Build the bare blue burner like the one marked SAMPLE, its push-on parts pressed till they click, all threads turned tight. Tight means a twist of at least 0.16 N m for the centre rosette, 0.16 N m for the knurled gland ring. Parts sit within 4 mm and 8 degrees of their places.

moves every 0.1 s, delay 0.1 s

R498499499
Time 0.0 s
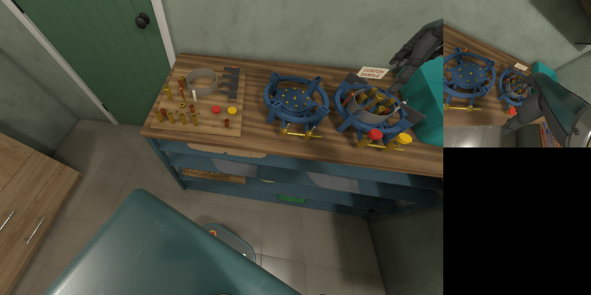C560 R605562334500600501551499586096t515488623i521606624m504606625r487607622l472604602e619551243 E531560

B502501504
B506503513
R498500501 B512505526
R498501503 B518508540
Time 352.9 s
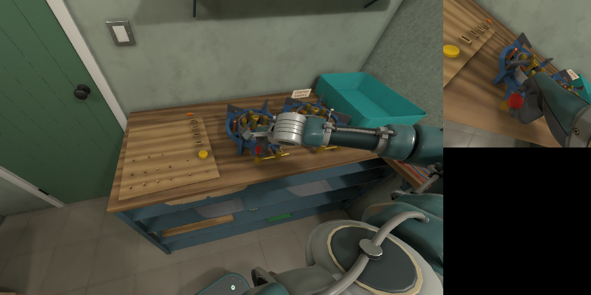C549 R540620354500600501490499599018t514524624i514569625m506545563r490543556l478542551e614554289 E472548

R499499498t501500500i500499500
R499499498t500499500i500501500
R499498498t500499500i500501500
R499495498t500498500i500501500
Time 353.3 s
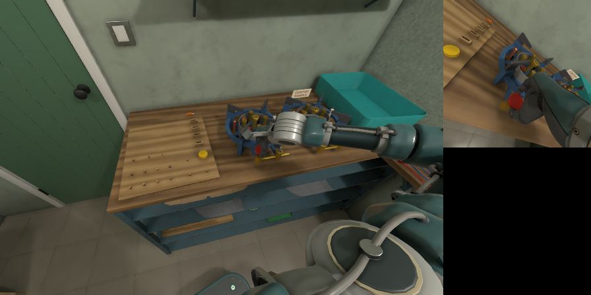C549 R540620353500600500490500599021t514522624i514572625m506545563r490543556l478542551e614554289 E472548

R500491499t500497500i500501500
R500488499t500493500i500507500m500499504r500498503l500499503
R500487498500499500500t501495500i501506500m500500506r500497504
R501490492500496500500t501497500i501503500m500500506r500498506l501498506
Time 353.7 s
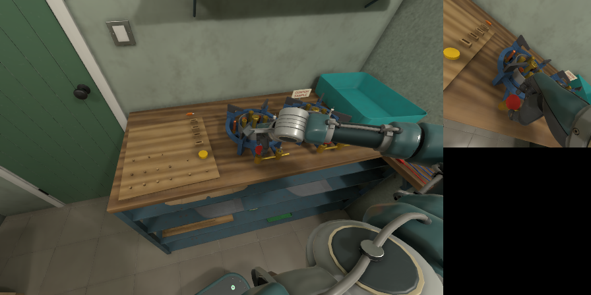C549 R540616353500600500489500599028t514517624i514576625m506544565r490542558l478541552e614553288 E472548

R504494486500493500500m500500506l500499503
R505499482500492500500m500499505l500500503e510495479
R505503482500492500500r500500502l500500502e506496481
R502505489500495500500m500500502r500500502
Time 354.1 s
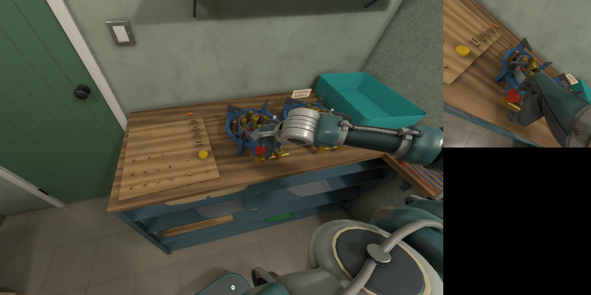C549 R542615348500600500479500598030t515516624i515577625m506543573r490540563l478540557e617551282 E472548

R500508496r500500502
R499508499r500500502l501500501
R500510499i500501500
R500513498
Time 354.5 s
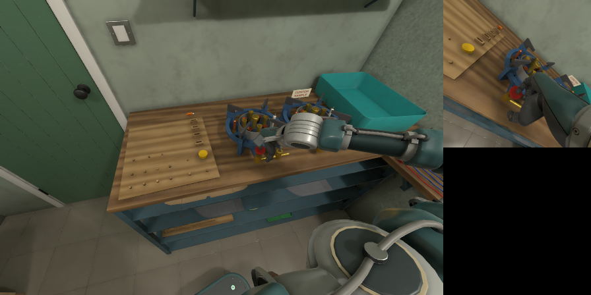C548 R542616346500600501476499597029t515516624i515576625m506544574r490540565l479540558e618550280 E472548

R500515499l500499501
Ri500502501
R501513498
R501508498i501503502
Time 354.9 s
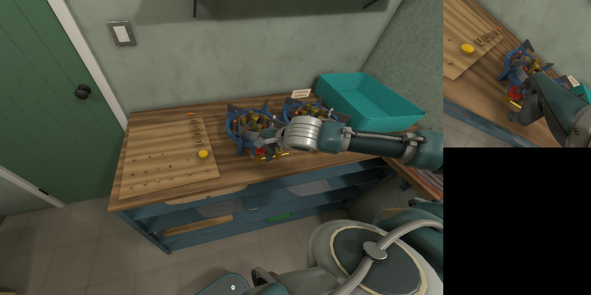C548 R542617347499600504476496597029t515516624i515576624m506544574r490540566l479539559e618550281 E472548

R501502499
R500497499
R499494499
R498494499
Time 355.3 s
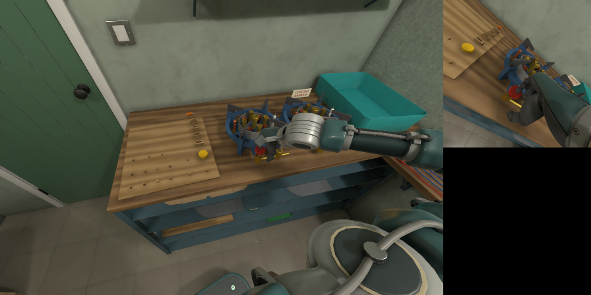C549 R543615346500600501477499597030t515516624i516578626m506544574r490540566l479539559e618549279 E472548

Ri499499499
hold
hold
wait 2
R492495502t500497500i500504500
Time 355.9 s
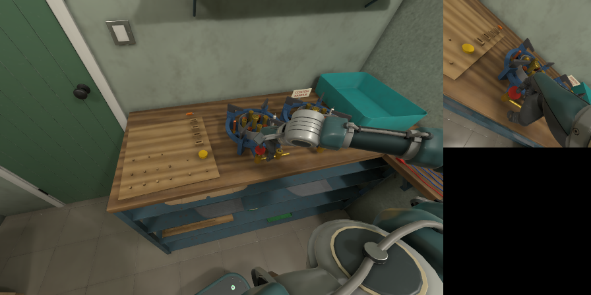C549 R542614346500600500477500597030t515516624i515577625m506544574r490540566l479539559e618549279 E472548

R482492504
R469494508
R459499511
R450504514500499500500
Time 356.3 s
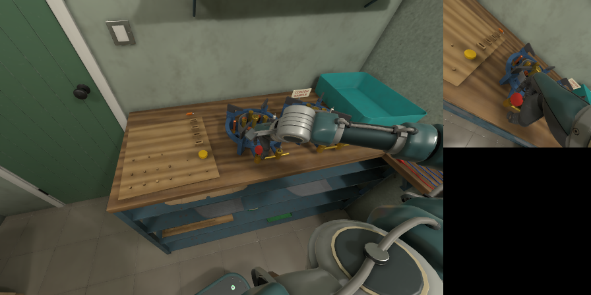C548 R535612348500600500477500597034t514513624i515581625m506544574r490540566l479539559e615553287 E472548

R446507514e464521550
R445510514e460520547
R445512514501499500500e456521542
R446516513e453520537
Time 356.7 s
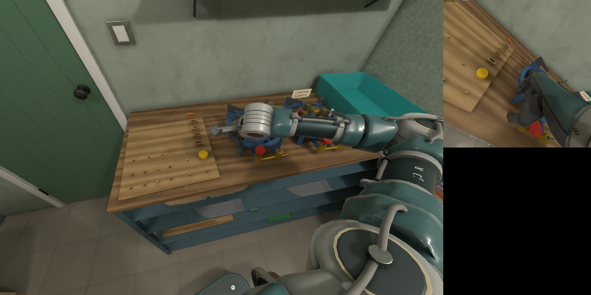C549 R513616354500600500476500597035t514513624i515581625m506544574r490540566l479539559e599563309 E472548

R449519512
R456521511
R464523508
R477522505
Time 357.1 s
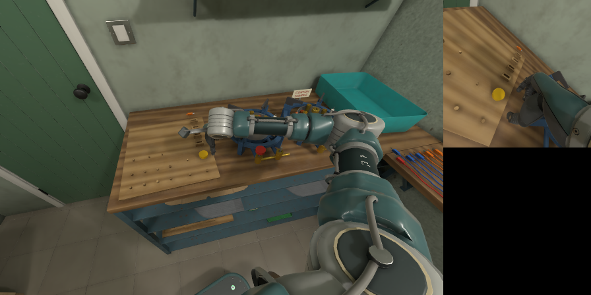C549 R491624360500600500475500597035t514513624i515581625m506544574r490540566l479539559e580571322 E472548

R488519502500499500500
R496511500
R499503499501500500500
hold
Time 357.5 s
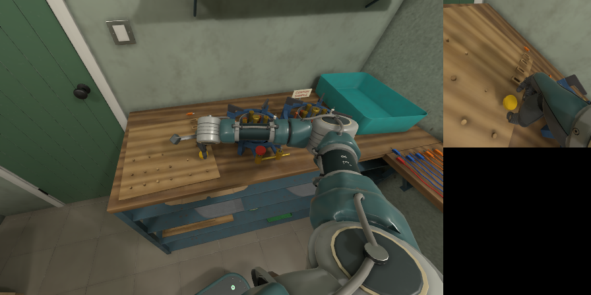C549 R485632362501600500474501597035t514513624i515581625m506544574r490540566l479539559e573576324 E472548

R499499498
hold
hold
hold
R500505499t500506500i500495500
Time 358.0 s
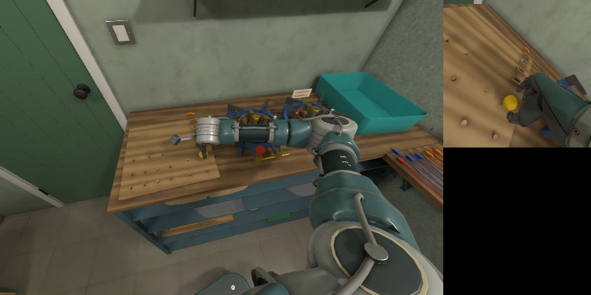C549 R484632362501600500474500597035t514513624i515581625m506544574r490540566l479539559e573576325 E472548

R499511499
R499513498i500495500
R499510498t500504500i500495500
R500505498
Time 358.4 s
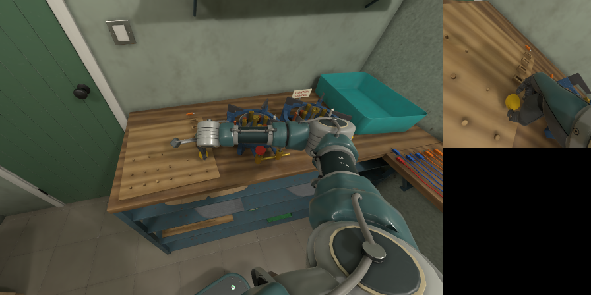C549 R484635362501600500474500597027t515518624i515577625m506544574r490540566l479539559e572578324 E472548

Rt500503500i500496500
R500500499t500503500i500496500
Rt500503500i500496500
Rt501500500i501500500
Rt501504499i501496499m500500499r500500499l500500499
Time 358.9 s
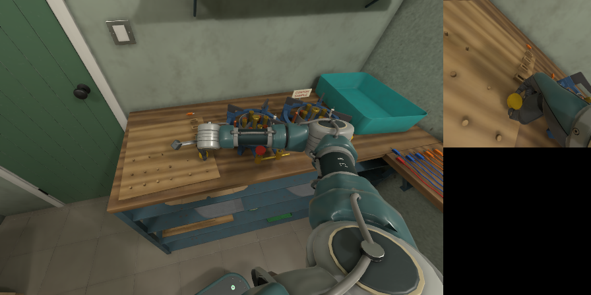C549 R484637362501600500474500597022t515521624i515572625m506544574r490540566l479539559e572578324 E472548

Rt501510498i501490498m500500497r500500497l501500497
Rt501520495i502480495
Rt503530490i504470490m500500497r500500497
Rt503532489i505470489m500500497r500500497l501500498
Rt503533489i505469488m500500497l501500498
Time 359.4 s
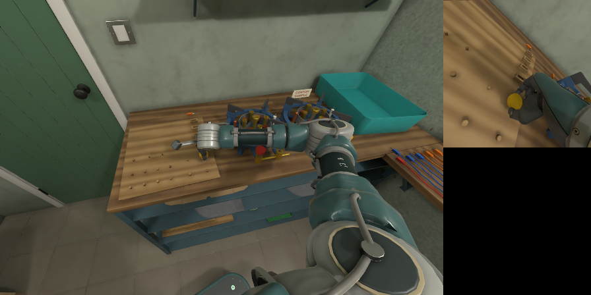C549 R484637362501600500474500597019t515523624i515570625m506544571r490540563l479539557e572578324 E472548

R500497499t502525493i501476492m500500497r500500497l500501498
R500494499t505516496i497484495m500500497r500500497l500500498
R500489499t505514497i501487497m500500497l500500498
R501483498m500500497r500501497l500501498
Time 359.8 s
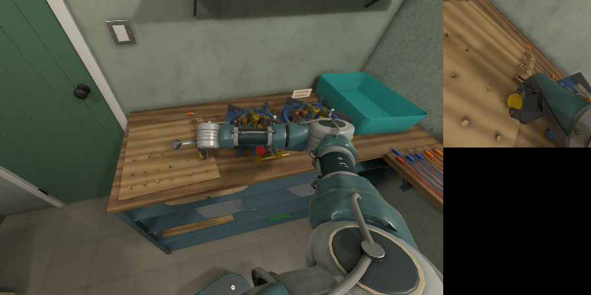C549 R484636362501600500474500597018t514523624i516569625m506544567r490540559l479540554e572578324 E472548

R504475498t502515497m500500497e507485501
R510467498e512481499
R525461498t500515497m500501499r499501499l500501499
R539459497
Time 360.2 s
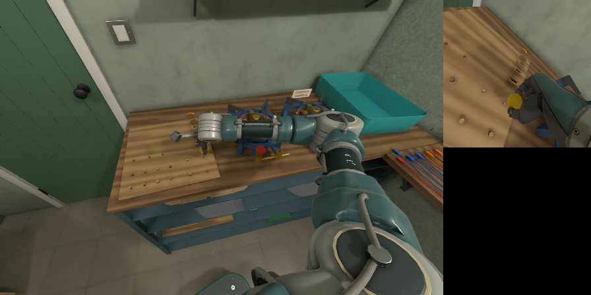C549 R487626362501600501475500597019t517523624i516570625m506544563r490541557l479541552e575572324 E472548

R550462496t500516496i501484496r500502499l500501499
R556467496500501500500t501520495i502481495
R559473496t502523493i503477493
R560478496t501522494i503479494m500501499
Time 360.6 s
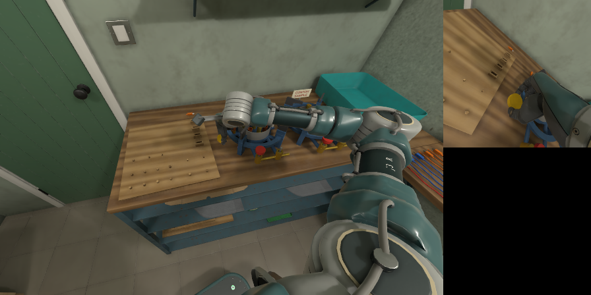C549 R507610361500600501475499597019t516523624i515570625m506545563r490543556l478542551e594563314 E472548

R562483495t501515497i502486497r499501499
R564488495499501500500
R564495496
R563502496e525485447
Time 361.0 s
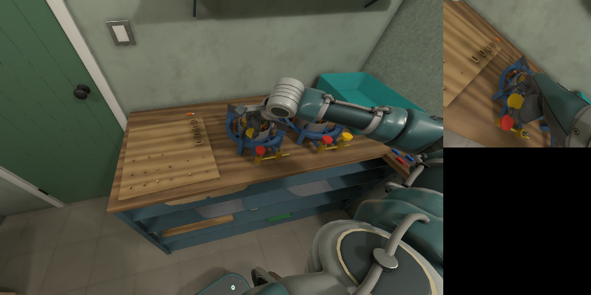C549 R535603360500600500476500597020t516523624i515570625m506546562r490543555l478542551e612555293 E472548

R556514496t500516496i502483496
R546523497t501520494i503480494
R528527497500501499500t501523493i503477493
R512524498t502526491i504474491
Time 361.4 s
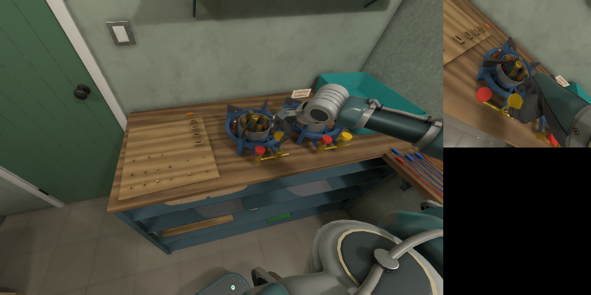C549 R559608359500600499476501597019t515524624i515570625m506546562r490543555l478542551e620549274 E472548

R503514499t502524493i504476492
R500504499t501515496i503484496
Rt501513497i502485497
hold
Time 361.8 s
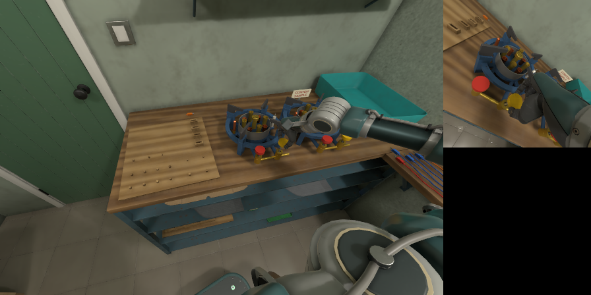C549 R563615358500600499477501597019t515524624i516570625m506546562r490543555l478542551e620548272 E472548

hold
hold
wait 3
R499499500
hold
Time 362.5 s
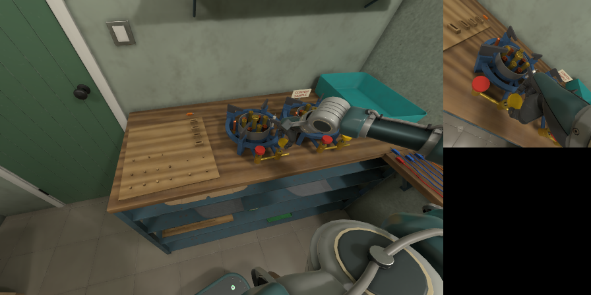C549 R563615359501600499477501597020t515523624i515570626m506546562r490543555l478542551e620548273 E472548

hold
R499500499
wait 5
R498501499
R498502499
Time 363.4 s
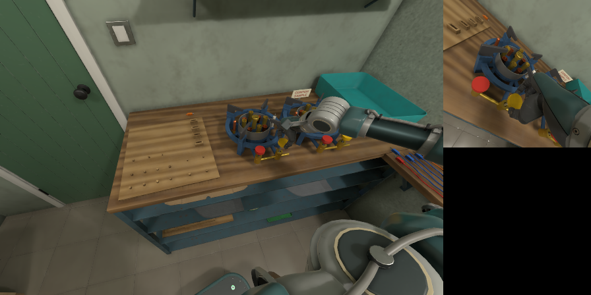C549 R562615359501600500477501597020t515523624i515570626m506546562r490543555l478542551e620548273 E472548

R498504499
R499505499
R499505499
R499504498
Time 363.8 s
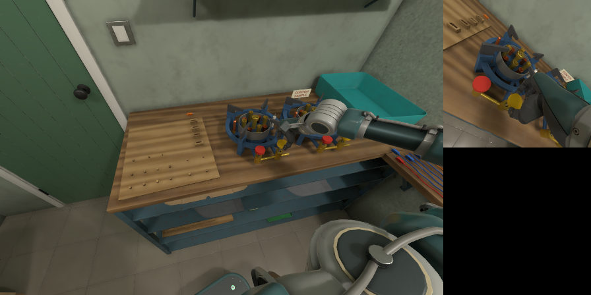C549 R562617359500600499477501597020t515523624i515570626m506546562r490543555l478542551e620548274 E472548

hold
hold
hold
R499502499
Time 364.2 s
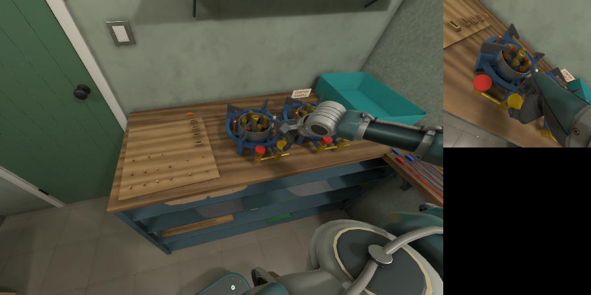C549 R562618359501600499477501597020t515523624i515570626m506546562r490543555l478542551e620548274 E472548

R500506499
R500507499
R499506499
R499504499500500500500t501516496i502484495
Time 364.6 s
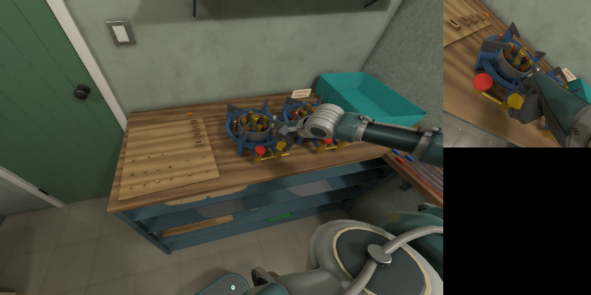C549 R562620359500600500477500597020t515523624i515570626m506546562r490543555l478542551e619549274 E472548

R500504499t502520495i503481494
Rt502524494i503478493
Rt502527492i503475492
Rt502522494i502480494
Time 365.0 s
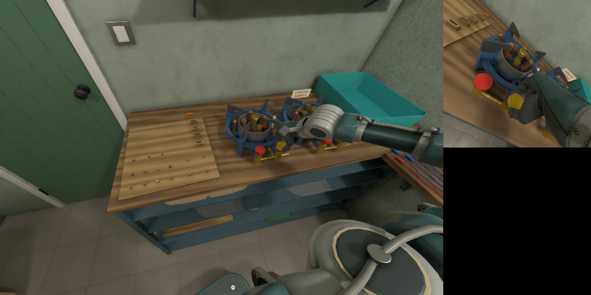C548 R562620359500600500477500597019t515523624i516569625m506546562r490543555l478542551e620549275 E472548

R500501499t501507499i501493499
R500499499500500500500t500499500i501501500
Rt500498500
R499498498t500498500i500502500
R499495498t500498500i500502500
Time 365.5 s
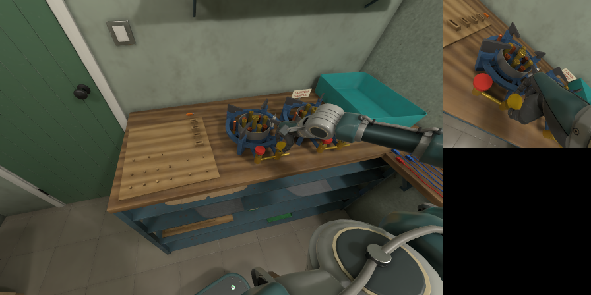C549 R562620359500600500477500597022t515521624i516571625m506546562r490543555l478542551e620548274 E472548

R499491499t500495500i500505500m500499502r500499501l500499501
R499489499t500496500m500498506r501497503
R499488498i499504500m500498507r500499504l501498505
R501491492m500499507r500500506l501499504
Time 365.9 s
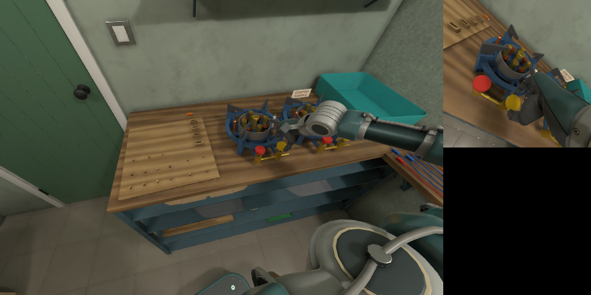C549 R562617359500600500477500597028t515517624i516575625m506544564r490542556l478541551e620548273 E472548

R503495485m500500506r500499506
R504499482r500500504l500499504
R504502483m500500503r500500502l500499504e503498485
R502505489r500500502l501499503
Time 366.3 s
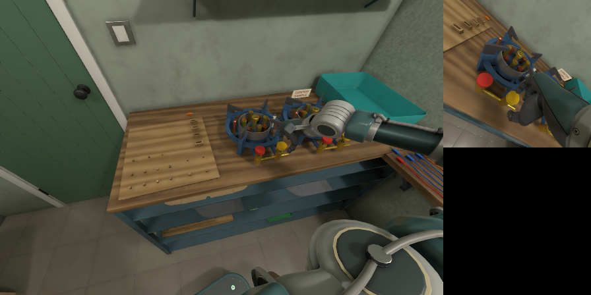C549 R563614354500600500477500597029t515516624i515577625m506543573r490541563l478540556e621546268 E472548

R500508496
R499510499
R499510499r500499501
R500513498i500502501
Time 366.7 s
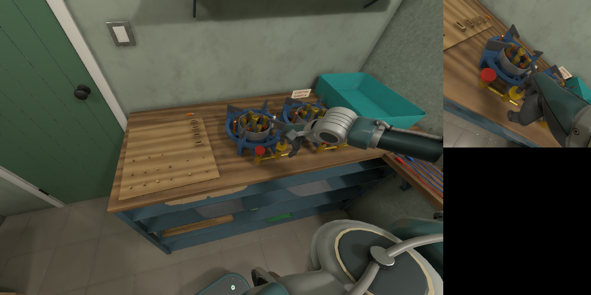C548 R564617352500600501477499597029t515516624i515576625m506543574r490541565l479539559e621547267 E472548

R500516499
R501515499
R501514498i500503501
R501508499i501503501
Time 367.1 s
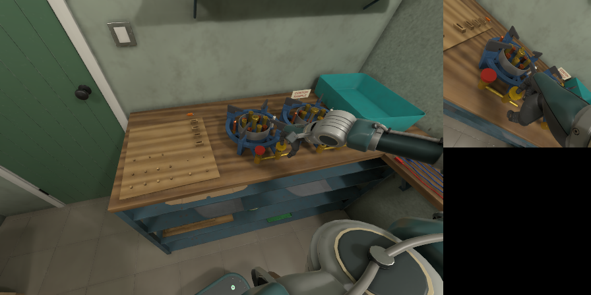C548 R564617353499600504477496597028t515516624i515575625m506543574r490540566l479539559e622547268 E472548

R501502499i501504502
R500497499
R499494498
R498494499
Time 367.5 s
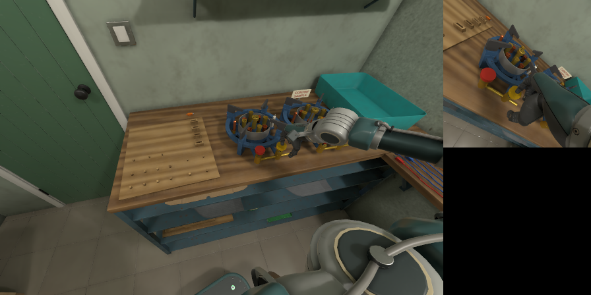C548 R565616352499600501477499597029t515516624i516577626m506543574r490540566l479539559e621546266 E472548

Ri499499499
hold
hold
R499490499t500497500i500502500
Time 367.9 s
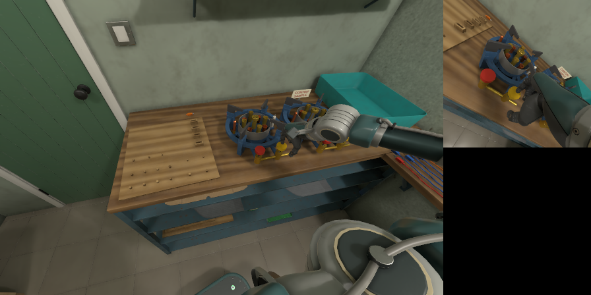C549 R564615351500600500477500597030t515516624i515578626m506543574r490540566l479539559e621546266 E472548

R499478498t500492500i500508500
R500466496t500487500i500513500
R501459493e501500488
R501457489e502501485
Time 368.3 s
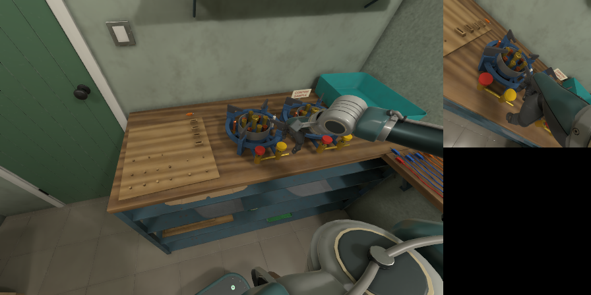C549 R564607351500600500477500597041t515509624i515585626m506543574r490540566l479539559e622545263 E472548

R502459486e502501484
R502469486
R502481488
R501491493
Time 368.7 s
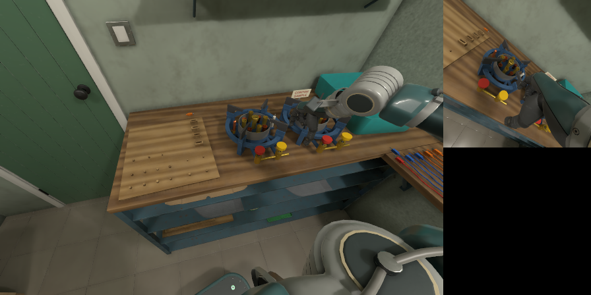C548 R566590346500600500477500597050t515502624i515591626m506543574r490540566l479539559e622545257 E472548

hold
hold
hold
hold
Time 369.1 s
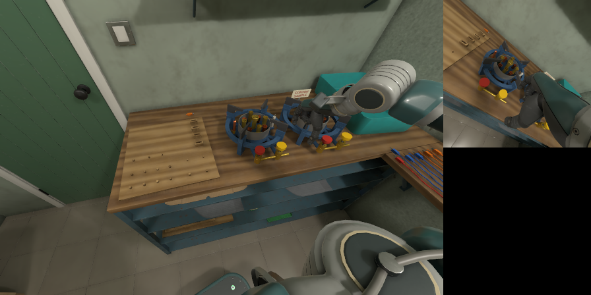C549 R566587344500600500477500597050t515502624i515591626m506543574r490540566l479539559e623545255 E472548

hold
hold
hold
hold
